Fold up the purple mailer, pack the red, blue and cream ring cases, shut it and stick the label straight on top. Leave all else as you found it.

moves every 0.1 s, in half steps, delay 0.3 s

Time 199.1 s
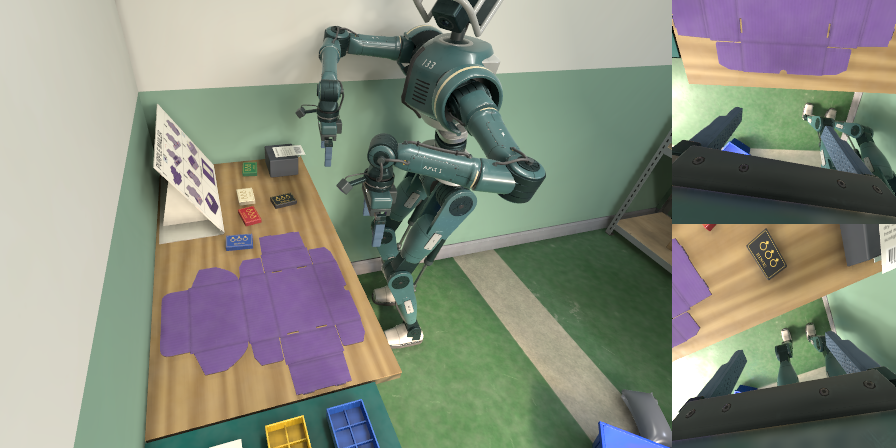C539 R499662539500600501487499599109e502591612 L530655441500600500488500599110e605608433

hold
B500501500
B500503501
B501506502
B501510503
B501514503
B501517504
B502519505
B502522506
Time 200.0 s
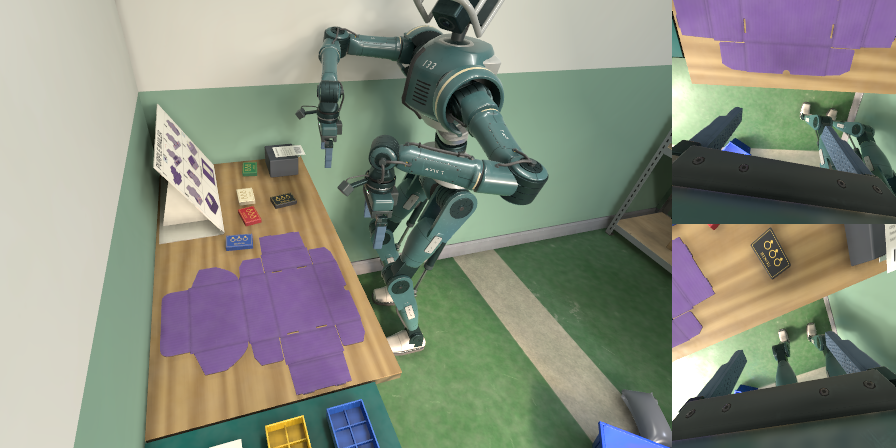C539 R500662536500600501486499599109e502591609 L531655439500600500487500599110e606608431

B502525507
B502527507
B503529508
B503531508
B503533509
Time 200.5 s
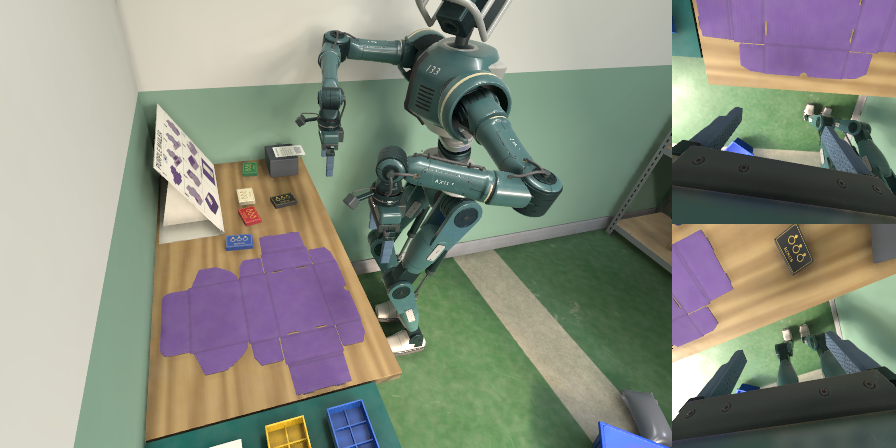C539 R501662522500600501484499599109e502591596 L534655426500600500485500599110e609608420

B503535510
B503536510
B503537510
B503538510
B503539510
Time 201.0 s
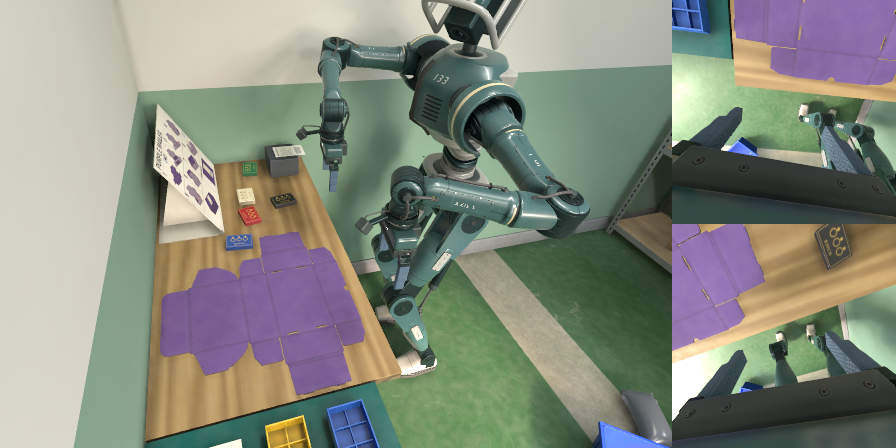C539 R503662502500600501481499598109e502591575 L540655406500600500482500598110e615608403

B503539510
B503539510
B503539511
B503538511
B504537510
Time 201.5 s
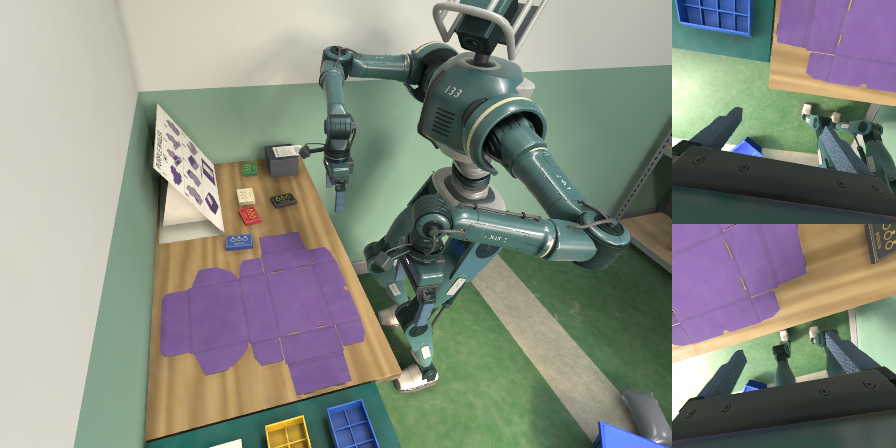C539 R507662477500600501477499597109e503591550 L548655383500600500478500598110e623608382

B504536509
B503535509
B502533509
B502531508
B503528508
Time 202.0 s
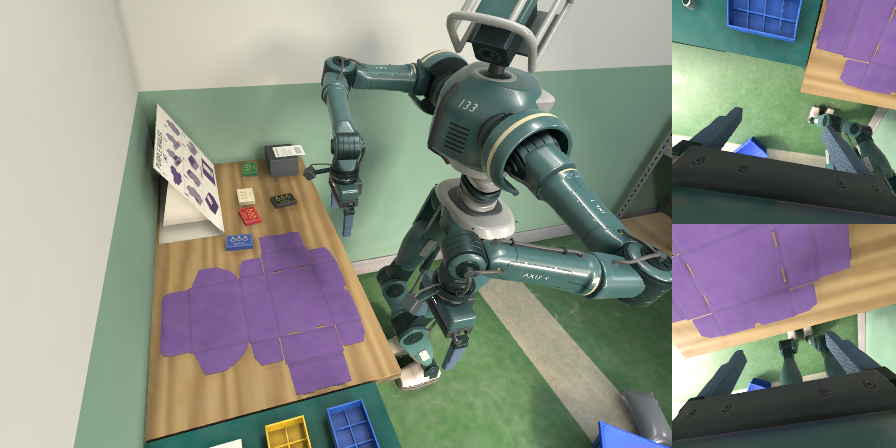C539 R512662453500600501474499596109e505591526 L556655360500600500474500597110e631608363

B503526507
B502524507
B501521506
B501518505
B502516504
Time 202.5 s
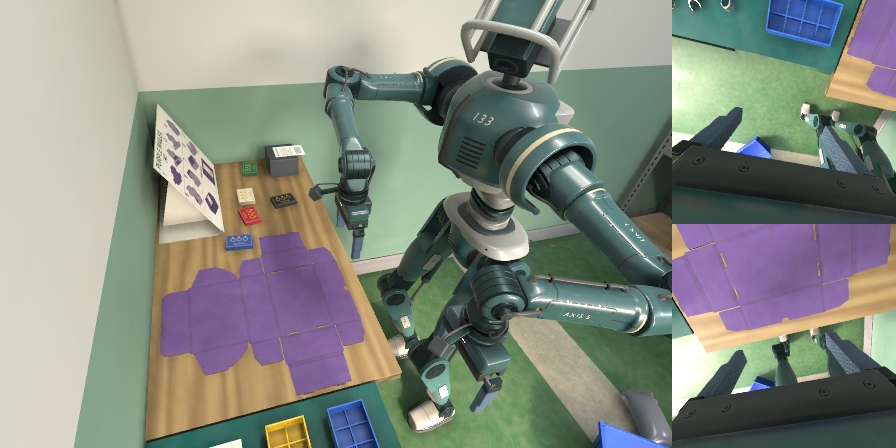C539 R517662432500600501470499595109e508591503 L564655341500600500471500596110e640608345

B502513503
B501509502
B500506502
hold
hold
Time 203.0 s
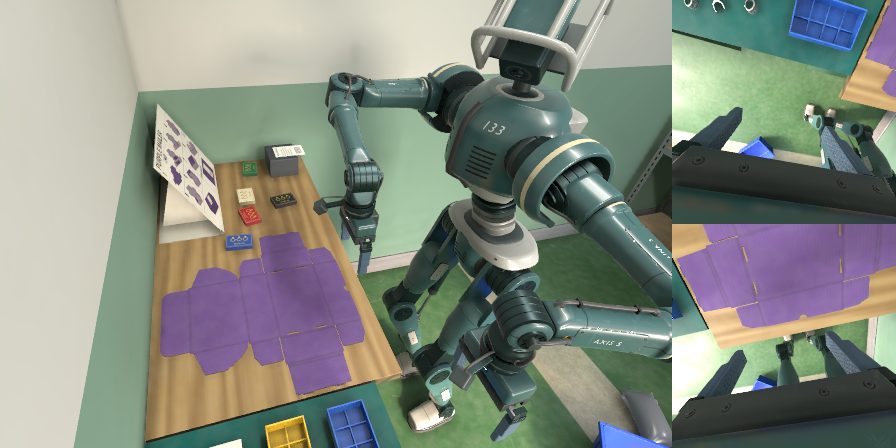C539 R520662422500600501469499595109e509591495 L568655332500600500469500595110e643608338

hold
hold
hold
hold
R500506500e500506500 L500506500e500506500
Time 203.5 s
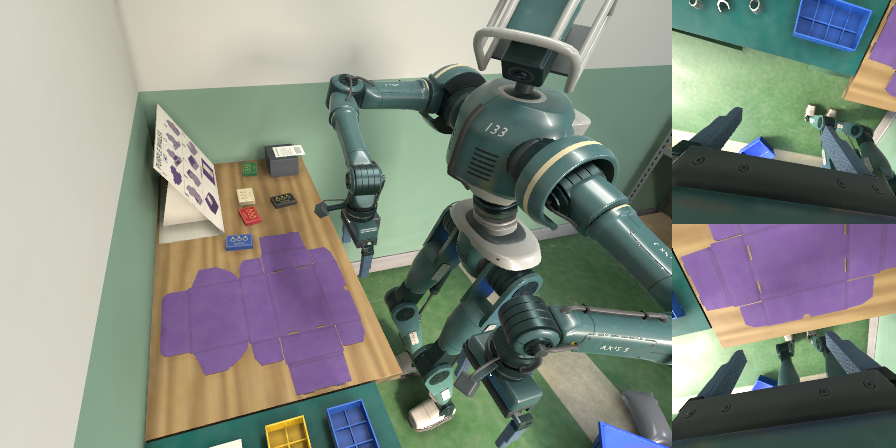C539 R520662421500600501468499595109e509591493 L569655331500600500469500595110e644608337

R500520500e500520500 L500520500e500520500
R500536500e500536500 L500536500e500536500
R500548500e500546500 L500548500e500544500
R500556500e500550498 L500556500e500546500
R500552500e500548498 L500550500e500546500
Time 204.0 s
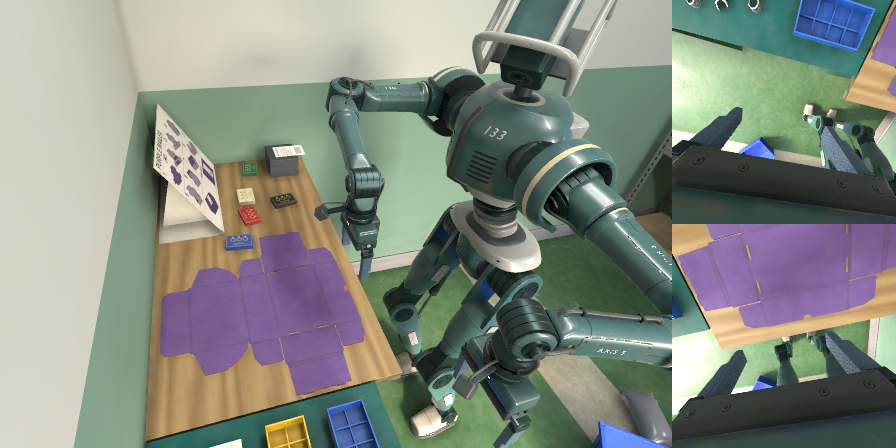C539 R520665421500600501468499595109e509593493 L569658331500600500469500595110e644610337

R500546500e500546500 L500546500e500546500
R500542500e500544500 L500544500e500546500
R500542500e500544500 L500544500e500544500
R500538500e500540500 L500538500e500544500
R500524500e500530502 L500524500e498536500
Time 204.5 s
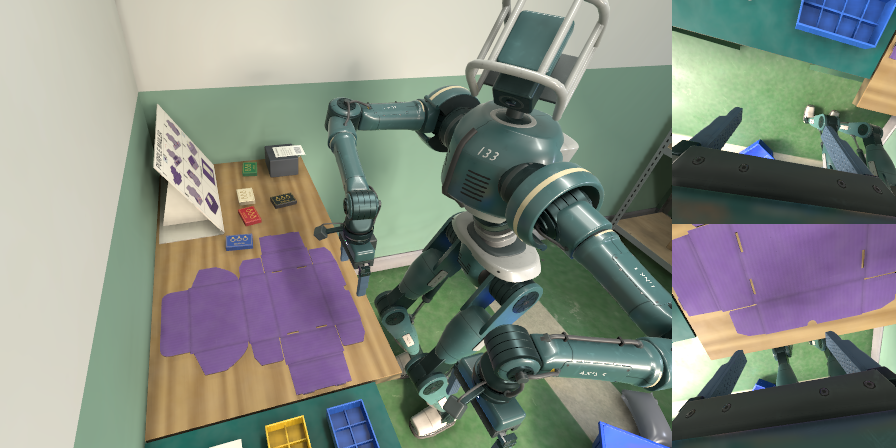C539 R520679421500600501468499595109e509606493 L569672331500600500469500595110e644623337

hold
hold
hold
hold
hold
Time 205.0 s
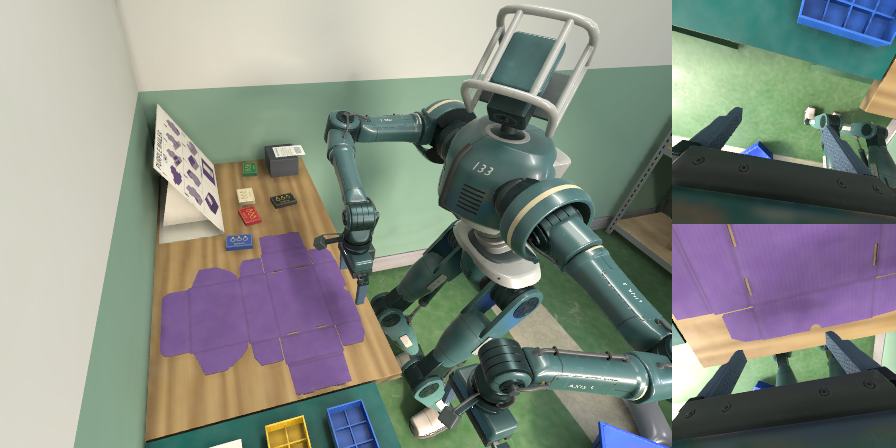C539 R520686420500600501469499595109e509615493 L569679331500600500469500595110e644632337

R500502500
Le496510500
Le496522502
Le496530504
Le494528504
R500500500500500500460 L498502502500500500460e492530504
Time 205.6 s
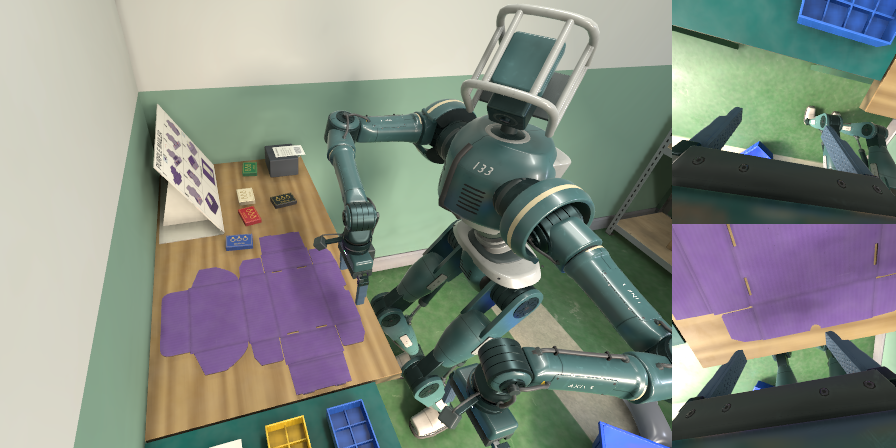C539 R520686421500600501468499595109e509615493 L569679331500600500469500595110e644633337

R488500508500500500460 L486502506500500500460e486522500
R473500519500500500460 L471502515500502500460e476494491
R463502525500500502460 L461502521500502500460e473468485
R461502525500500502460 L463502519500500502460e472468487
R461500525498500500460 L461504517500498502460e464508493
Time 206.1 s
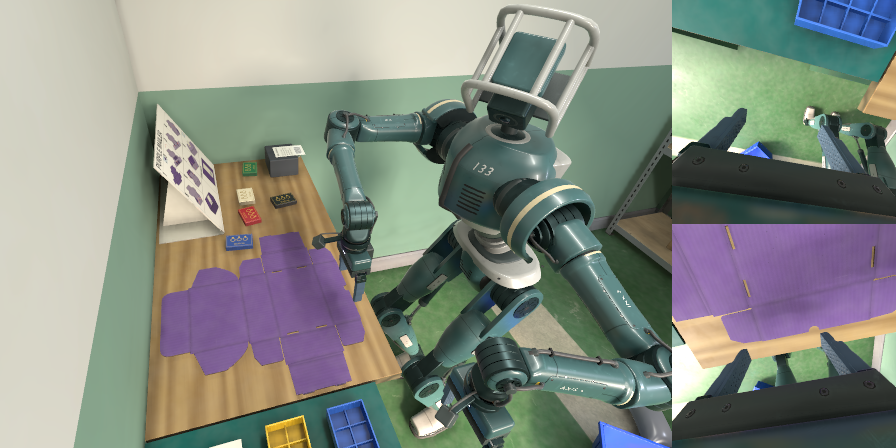C539 R519686422500600501469499595092e509615494 L567679332500600500469500595094e641640338

R443500538498500502460 L443506528500498502460
R422500553500500502460 L419506541500500502460
R410500561500500502460 L410506549500502502460
R410502561498500502460 L408506549498502502460
R410500559498500504466 L410506547498500502464
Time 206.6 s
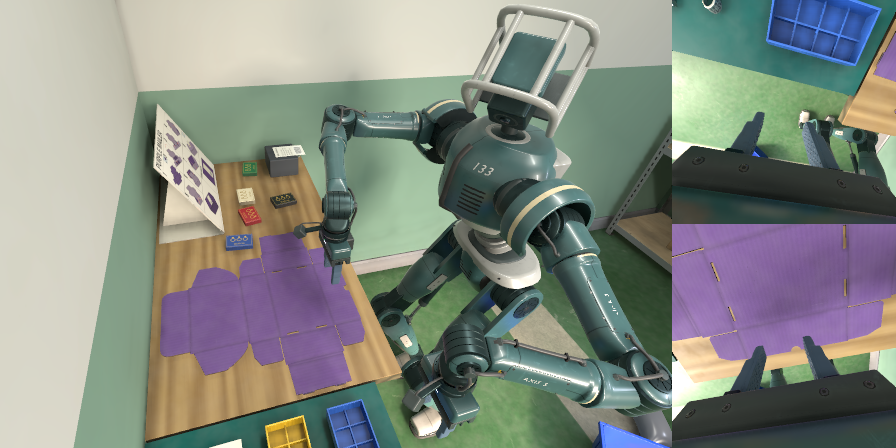C539 R503686432498600500468499595042e506615506 L552680339499600500469500595045e624646336

R408500561 L410506545
R410500561500502502500 L412506545500500504500
R410500559498502502500 L412506547
R410500559498500504500 L412508547
R412500561 L412508547498500502500
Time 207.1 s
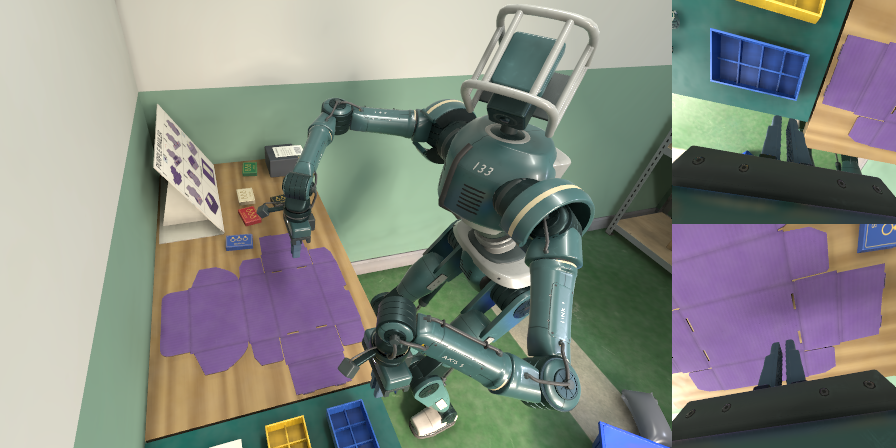C539 R480686447497600499469500595002e505616517 L529682351498600499469500595004e602655342

R412500561500500504500 L412506545498500504500
R416500557 L412506545e427478541
R443500536 L410508547e431460534
L410508547500502504500e431460540
R500500500 L412506545
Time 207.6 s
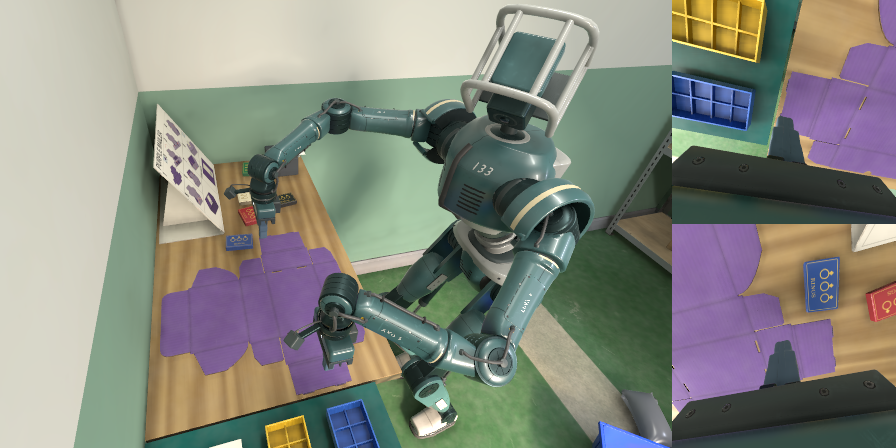C539 R456686464494600498469500595000e505619523 L505684363496600498469500595000e579656353

L417506543498500504500
R500500500 L447504528
L480502511
hold
hold
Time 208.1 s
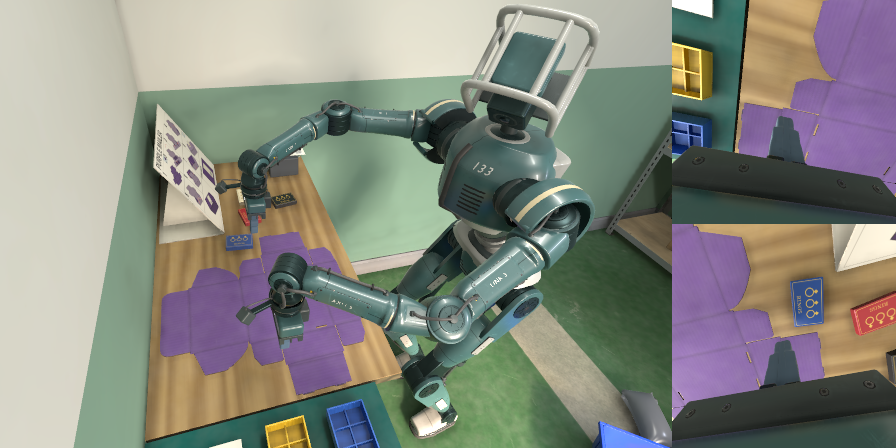C539 R451686467494600498469500595000e505620523 L482686375494600497469501595000e559647367

R496542496498500504500 L498538492500500504500
R494580492496500506500 L495574484498500506500
R494592490498500506500 L495584482498498506500
R494582490498500506500e501536482 L496572488498498506500
R496562496e501528484 L498554492
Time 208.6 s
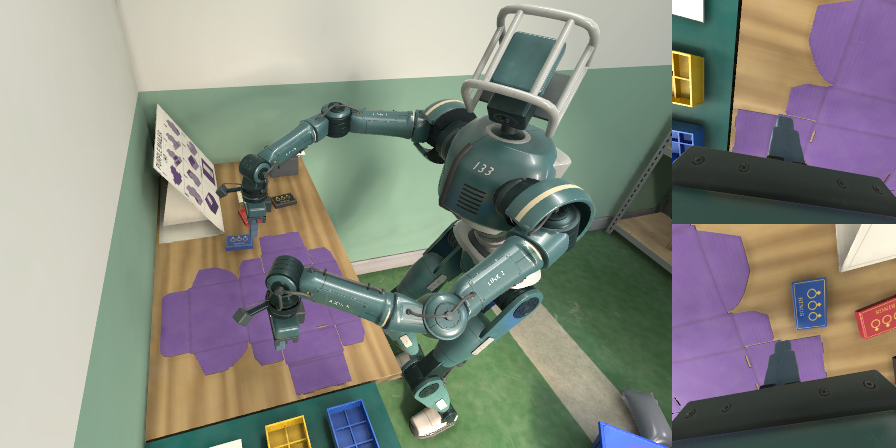C539 R451692466492600497469500595000e505621522 L480691375492600497469500595000e558647369

R498538498e502520490 L498534498
R498518502e502508498 L500516500
hold
R500518502
hold
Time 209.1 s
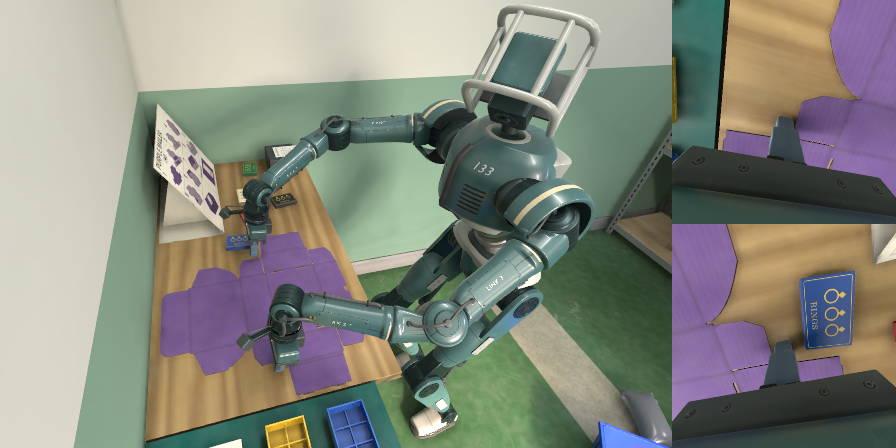C539 R450707465488599496469500595000e505630519 L480705372488599496468500595000e560654370

hold
R506512498 L502508508
R514508496 L508506514
R528506499 L521504517502502498500
R542506505500500496500 L535504519502502496500
R548506510502500494500 L543504517
R547506514502500494500 L543504515504498496500
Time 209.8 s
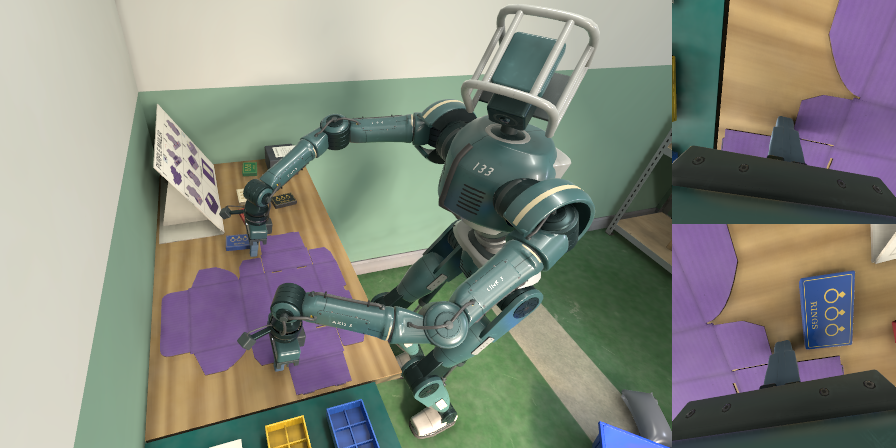C539 R450707465488599496469500595000e505629520 L480705373488599495468501595000e561655370

R547506514502500494500 L541504515504500494500
R546506512502500492500 L541504515502500494500
R546506512 L541504517502500496500
R544506512502500494500 L539504517502500494500
R532506507 L526504511
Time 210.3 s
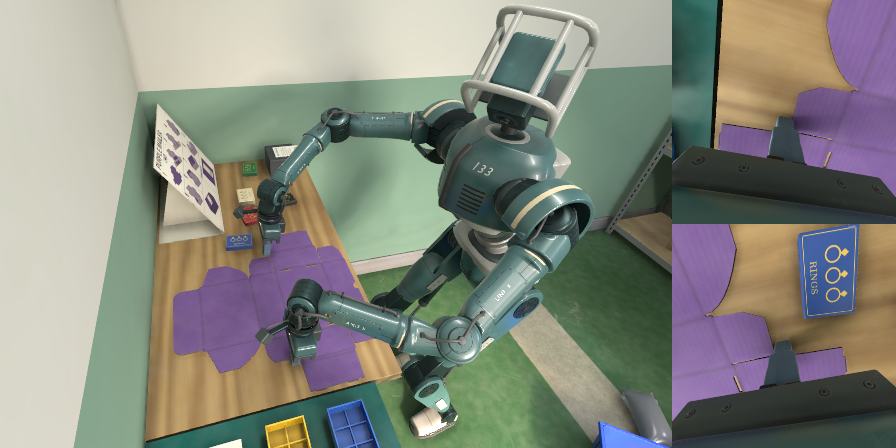C539 R460707467489599497469500595000e506627528 L490705377491600497469500595000e568659365

hold
L502504504
R508506500
R506504502 L502502502
R506488510 L506486494
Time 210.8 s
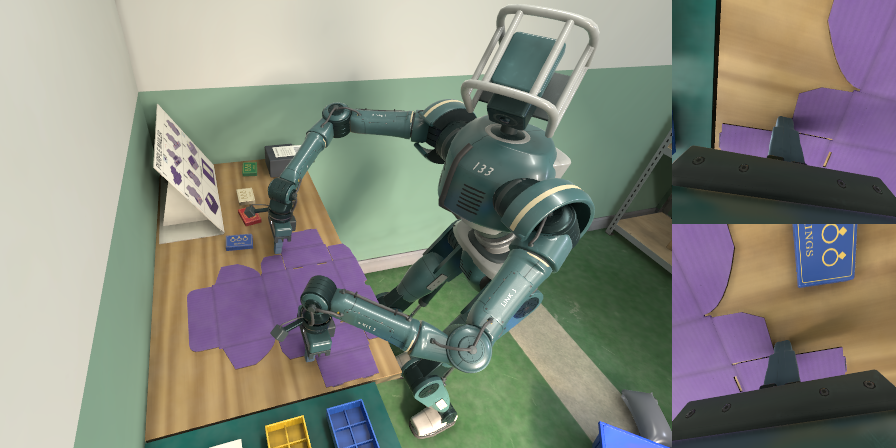C539 R467707469492600498469500595000e506626532 L497705380493600497468501595000e572662363

R507474526502500496500 L517472481502500498500e511484478
R516472557502500494500 L547472464502500496500
R531488587502498494500 L578488449502500494500
R537496599502498494500 L592496445502498494500
R535498595502498494500 L590498447502498494500
R529510575502498494500 L571508460
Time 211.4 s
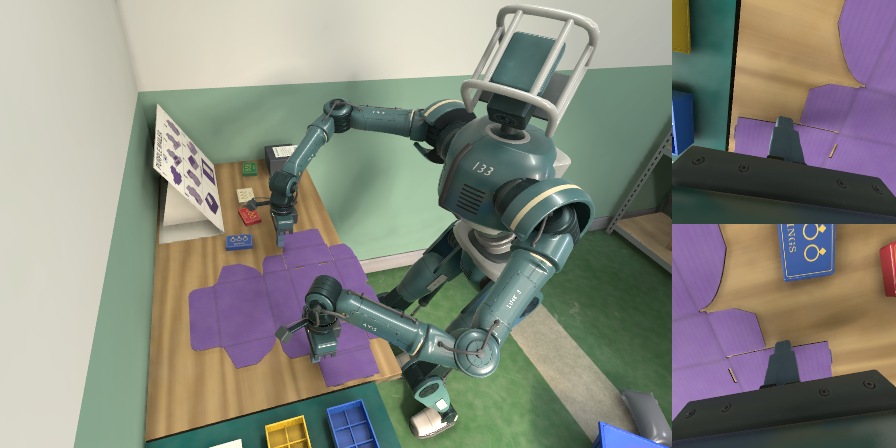C539 R470703476495600499469500595000e508624539 L502701376495600498469500595000e576660358

R520522549502500496500 L547520472502500496500
R509528524 L524528485
R502528506 L506528496
R500518498 L500520502
hold
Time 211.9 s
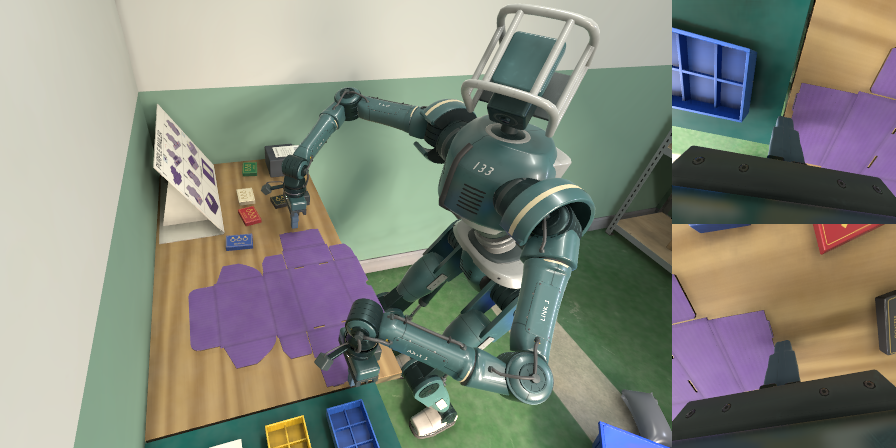C539 R478705498500600500468500595000e516624558 L524703363500600500468500595000e596661347

hold
R502510492 L496508508
R504508488 L494506512
R505506482e492496486 L493504518
R507502480 L493500518
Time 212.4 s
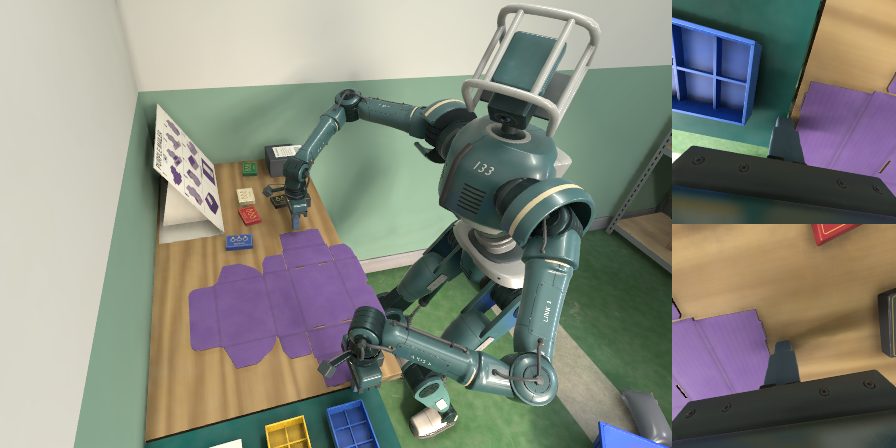C539 R478707498500600500468500595000e516624557 L524705363500600499468500595000e596661347

R505492482 L494492514
R504480488 L496478510
R506462486 L494462514
R507450480 L493452518
R509448472 L489450526e478474497
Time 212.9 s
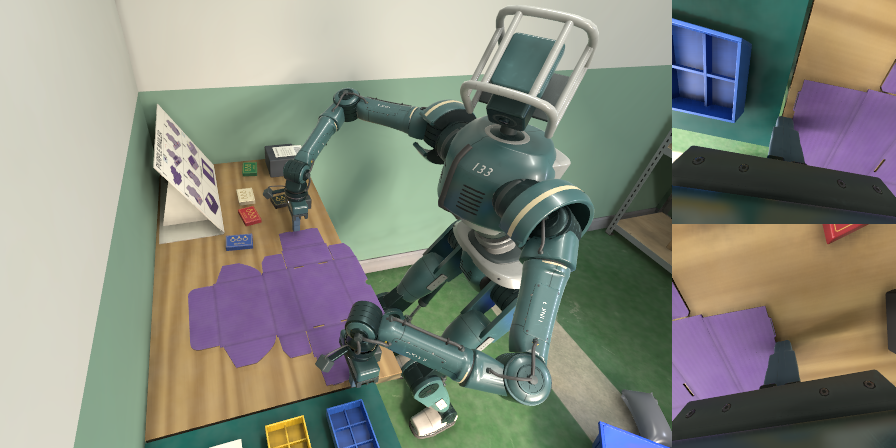C539 R479706496500600501468499595000e515623556 L523704366501600499468501595000e594662348

R511452466 L487452534e476468493
R513458460 L485458541e472470497
R515466457 L485468543e472476501
R511482470 L489482528e482484501
R504498490 L496498508e496492498
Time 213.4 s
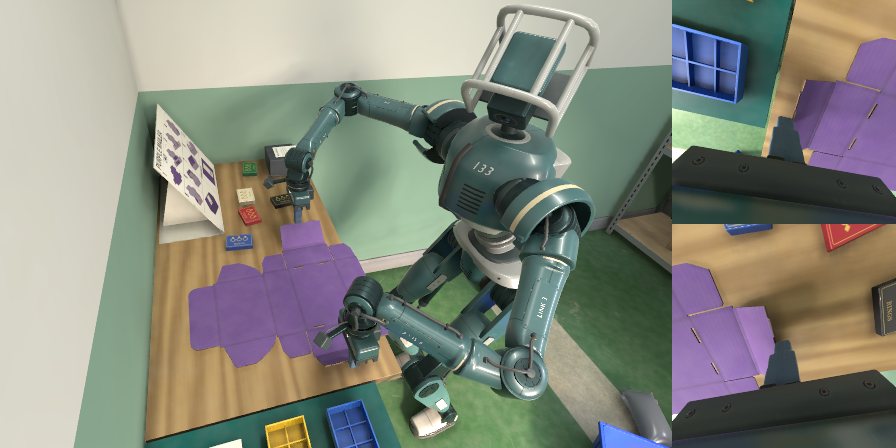C539 R481694491500600501468499595000e514618555 L521692371500600499467501595000e590656347

R495514516 L505514482e516486485
R487530536 L513530462e531484477
R484540547 L514540453
R477538543 L508538454
R449522522 L472522453
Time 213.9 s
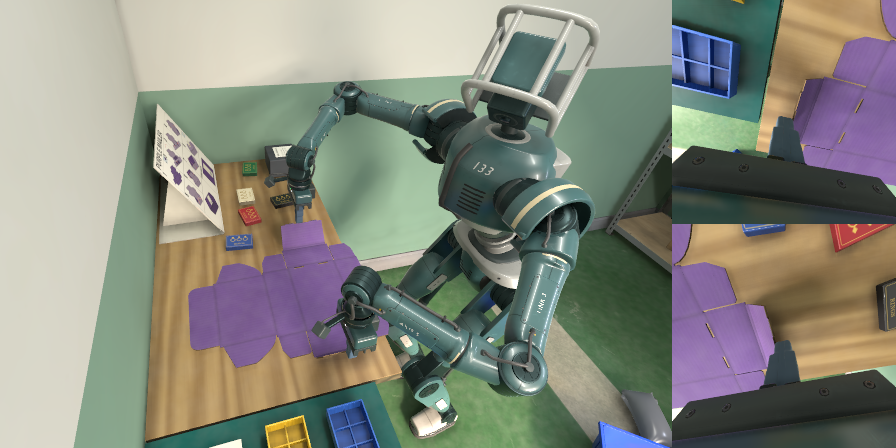C539 R481692489499600500468500595000e514617554 L521691372500600499468501595000e587651345

R418508495 L432508454
R405502471 L409502465
R414504455 L405502483
R446510432500500500500 L415510519
R479518415 L430518554
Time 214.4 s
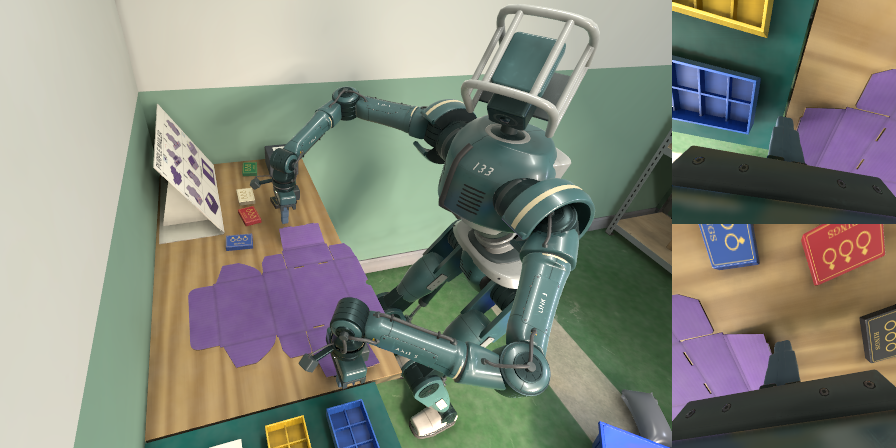C539 R467698494500600500468500595000e513621553 L513697360500600500468500595000e588651345

R507524408 L449524580
R523524413e490506436 L465524583
R518516445e495502460 L482516555
R505504480
L500500502
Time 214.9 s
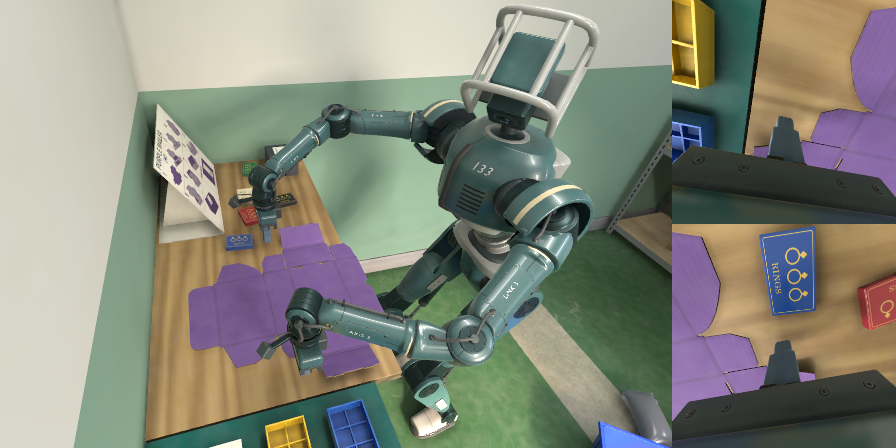C539 R460704472500600500468500595000e506626527 L493702373500600500468500595000e567652361

hold
R502502500 L500502502
R504512500 L500512506
R508520498500502500500 L498520514500502500500
R510516488 L495516520
R509504480 L493502522
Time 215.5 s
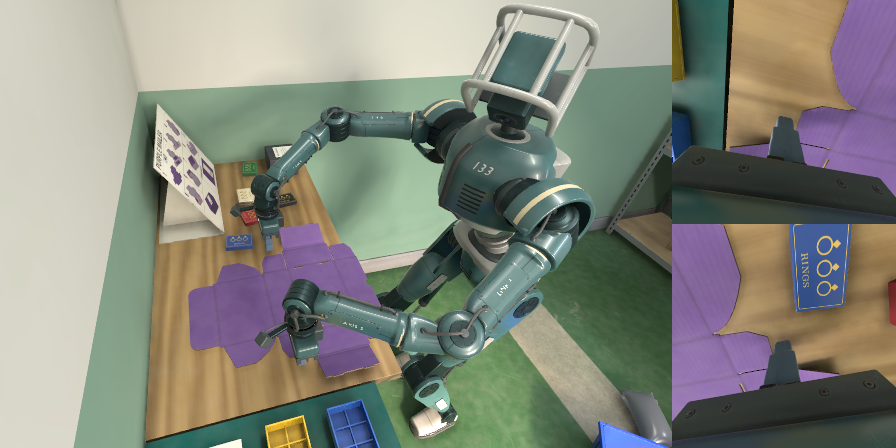C539 R461704469500600500468500595000e505626526 L492703375500600500467500595000e566652362

R507490482 L495488516
R504478490 L496476510
R506464486 L494464514
R507456480 L493456518
R509456474 L493458526
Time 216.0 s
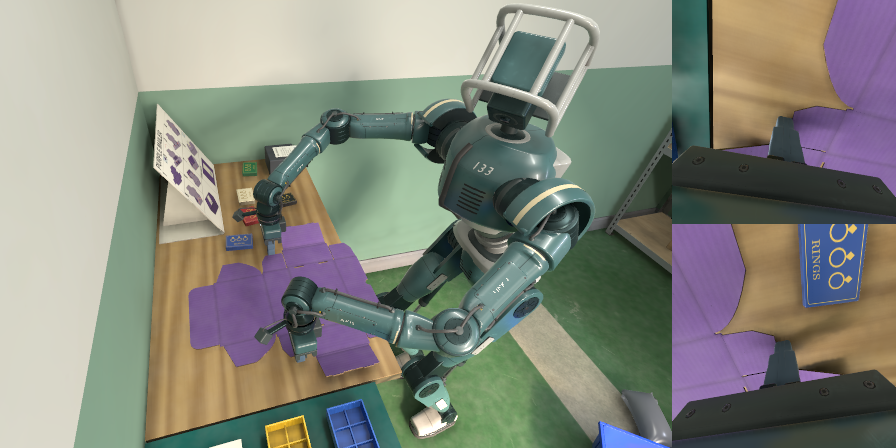C539 R463706467500600501469499595000e505627524 L492705379500600499468501595000e565653364

R511462472498498498500 L491464528e486482504
R507478480 L495478520
hold
L498500504
hold
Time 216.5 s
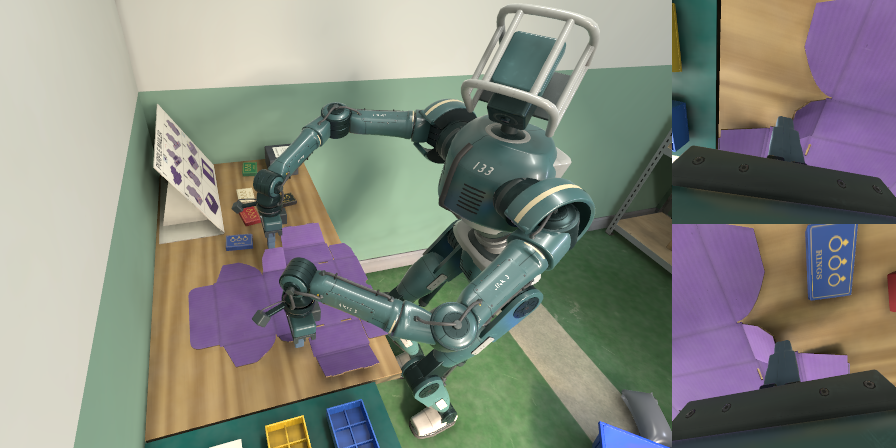C539 R464696463500600501468499595000e505622523 L490694383500600499468501595000e562649365

hold
R496520514488500496500 L504520488512500504500
R491536528478500493500 L507538474524500507500
R491542528472500491500 L507544476530502509500
R493532518468500491500 L506534486532502511500
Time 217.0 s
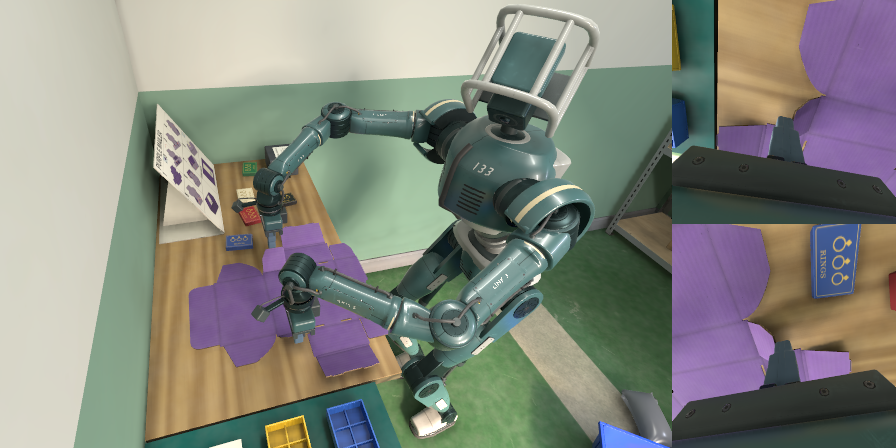C539 R464695462500600501468499595000e505622523 L490693384500600499468501595000e562648365

R498524508468500489500 L502524494532500511500
R500516498468500489500 L498516502532498511500
R502508488466500489500 L494508512534498511500
R505500482468500489500 L495500520532500511500
R509480474472500491500 L491480528526500509500
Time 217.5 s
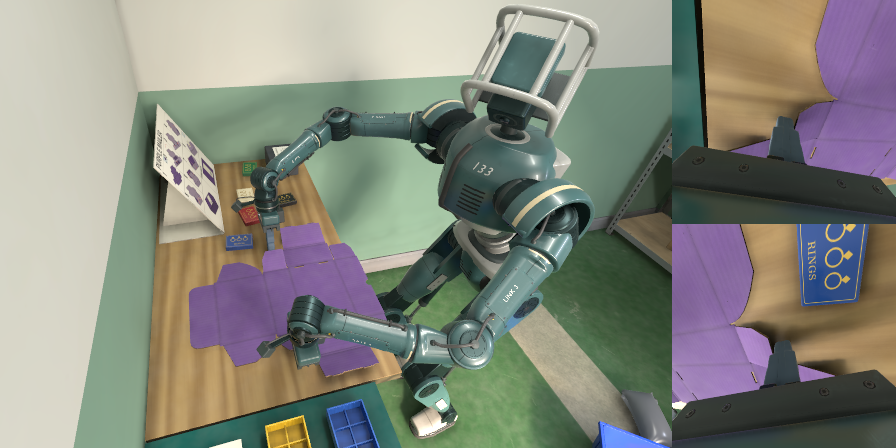C539 R463704468509596475469527591000e507631535 L491702379492596526470473591000e570655359

R511462466480500495500 L489462534518500505500
R515460459494500498500 L487460542504500502500
R516468455508500502500 L486470545490500496500
R518482451520500505500e485466459 L484482549482500495500
R516494449524500507500e484466447 L484494551478500493500
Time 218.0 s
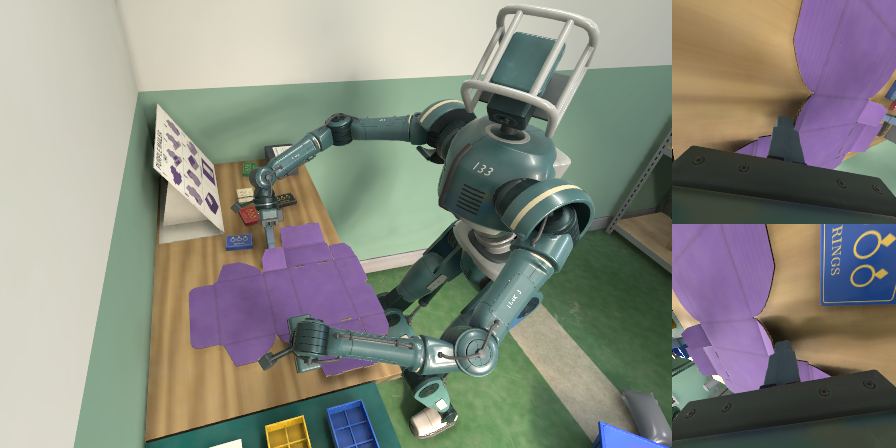C539 R465701462516585450473552581000e509636539 L489699385484585550473447581000e573659360

R516508449520500507500 L484508549478500493500
R516520451516500505500 L484518549484500495500
R514530455510500504500 L486528545492500496500
R513534460 L487532540
R513528462 L489528538
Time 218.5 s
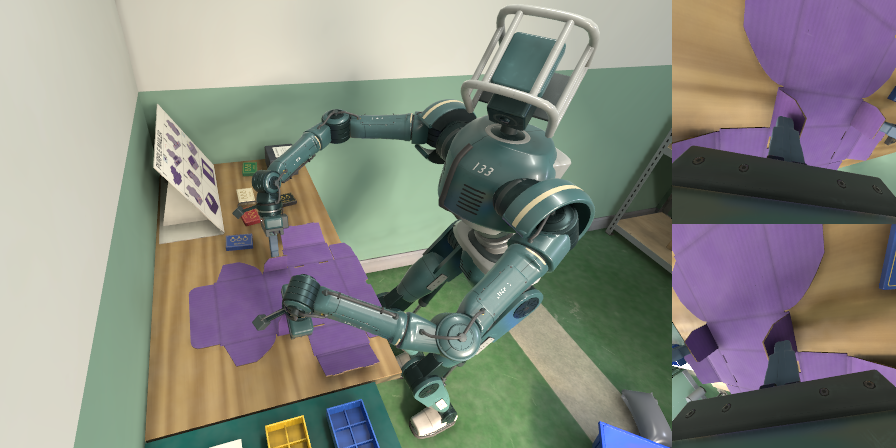C539 R469697449512592463471538588000e506630528 L485695398488592536471462588000e565656366

R511520466 L489520534
R507512480 L493512520
hold
R502504496
hold
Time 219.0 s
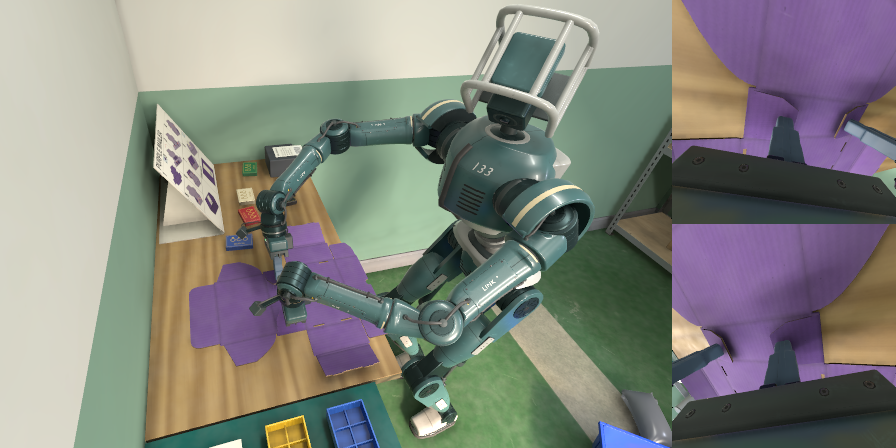C539 R473704438510594468470534589000e506633517 L481702409490594532470466589000e560657374

R500498502498500498500 L502500498e502494492
R493478522496500498500 L507478478504500502500
R488452546494500498500 L516452455506500502500
R496428554494500498500 L526430455504500502500
R514424544 L535424471
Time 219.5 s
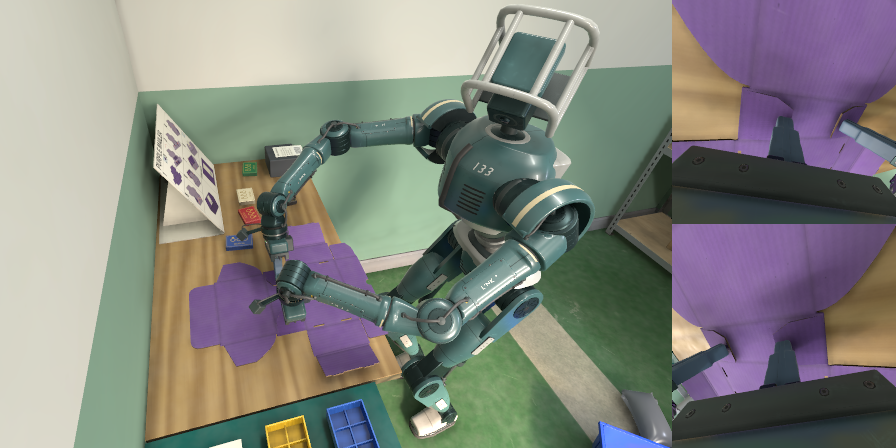C539 R473704437511594468470534589000e506633517 L481702410489594533470466589000e560657374

R546450512 L556446496494500500500
R575486483 L577474519488500500500
R583520459498500498500e500500498 L589496533486498498500
R574538443492500496500e497512480 L591506539484498499500
R564550432488500496500 L591512541482500499500
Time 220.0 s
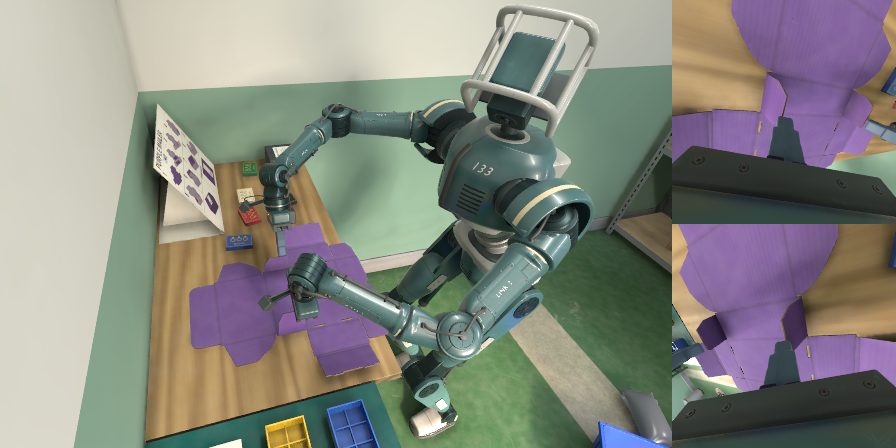C539 R476689447512593464471538588000e506625532 L490687402488593533471465589000e566654363

R554556432486500494500 L592514543482500499500
R532552455490500496500 L591518541484498499500
R513550482 L589526541484498501500
R502548496 L586532543482500501500e506508500
R500546500 L583538541482500501500e496496498
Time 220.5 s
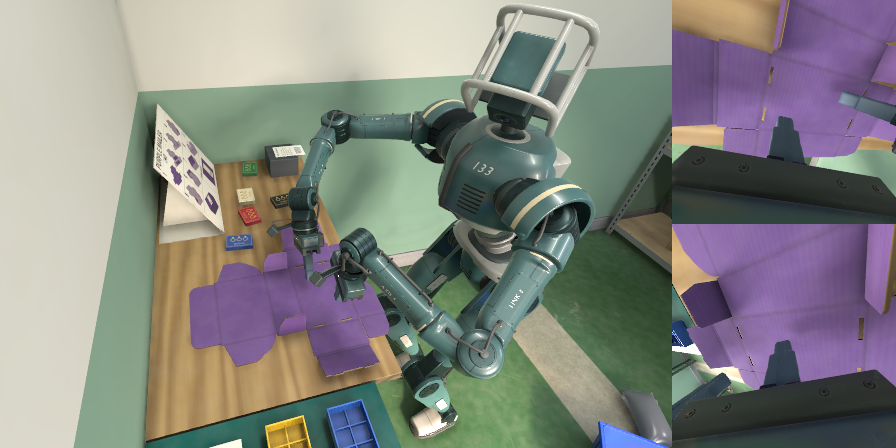C539 R495699432514589457472545585000e506630526 L515688412488598518470479593000e576659357

R498538502 L581542539482500501500e488492502
L573548535484500499500e480494511
L543566523490500498500e488500510
L512580508496500498500e504514506
L498556500
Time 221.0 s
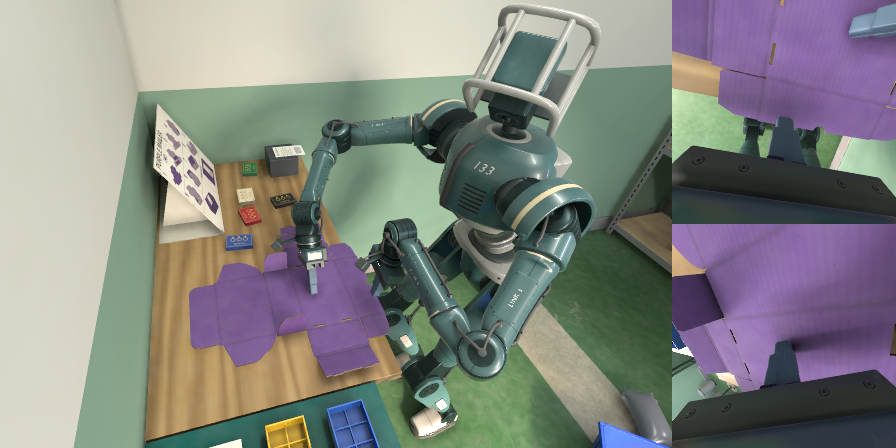C539 R497706429514588454472548583000e507636524 L539697424486599501469495595000e577661357

R498536502
L496502500500500500500
hold
hold
hold
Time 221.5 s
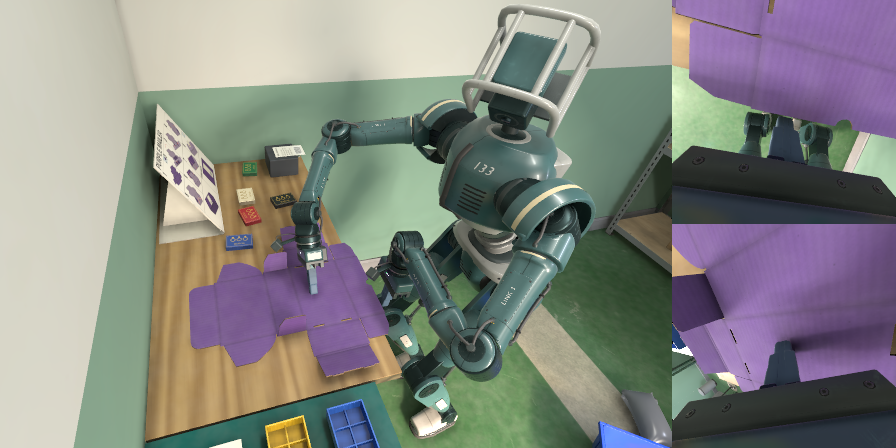C539 R497706429515588454472548583000e507636524 L545710427487599496469500595000e577662359

hold
L494500496
hold
L494502498
hold
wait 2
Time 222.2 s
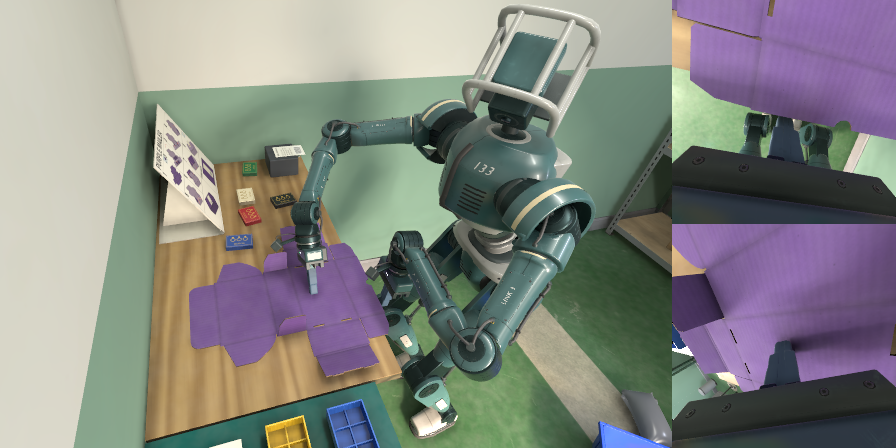C539 R497706429515588454472548583000e507636524 L545710427486599495469500595000e577662359

L482502493
L470498489
L474476491500500502500
L474452491502498508500
L470444491506498512500
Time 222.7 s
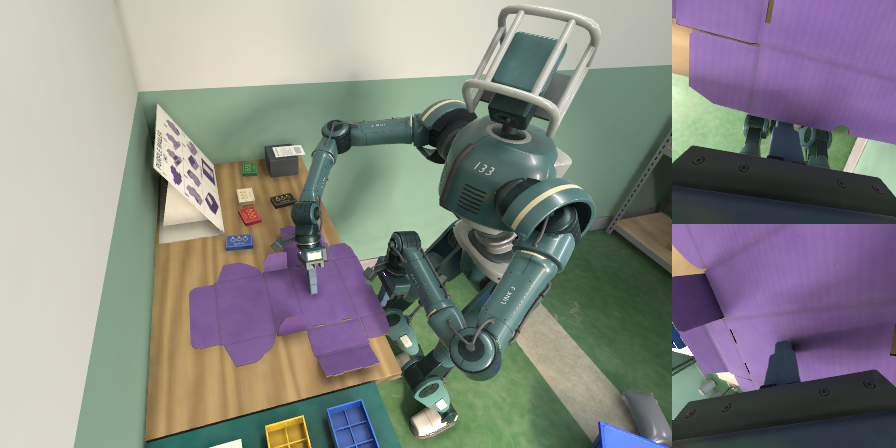C539 R497706429515588454472548583000e507636524 L543710426487599496469500595000e576662359

L464446487510498514500
L457452483516500513500
L453460480522500513500
L449470480528500509500
L445478482532500505500
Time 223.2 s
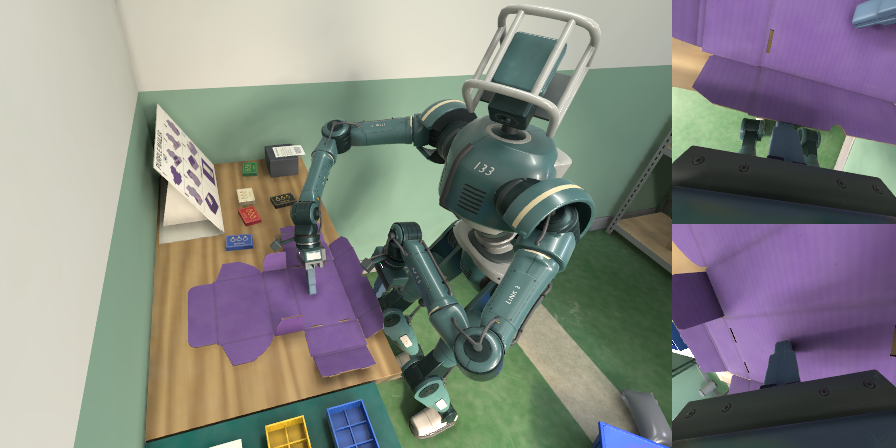C539 R496706429514588454472548583000e507636524 L537698424480598501469492595000e576658356

L442484490534502501500e525490479
L440490494532504499500
L440504492522502499500
L444518488512502498500
L454530488
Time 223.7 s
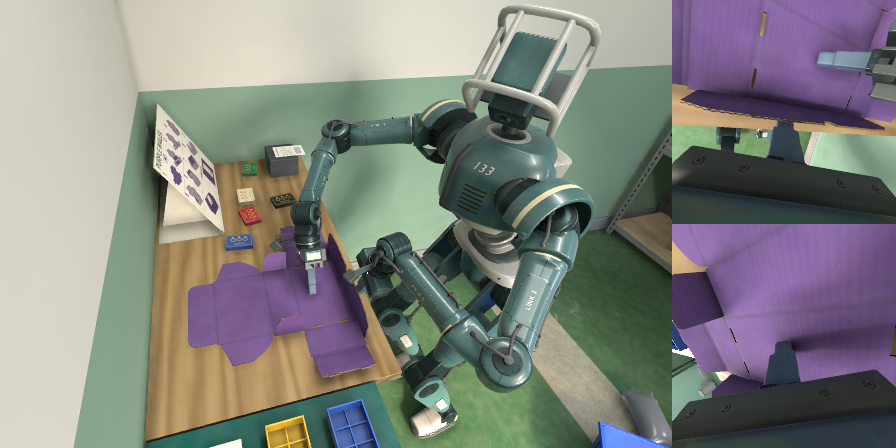C539 R496706429514588454472548583000e507636524 L524691421476593528471465589000e584654349

L468530489502500502500
L508504498500496506500
L544480506496494508500
L572488504496494508500
L582510491498496508500
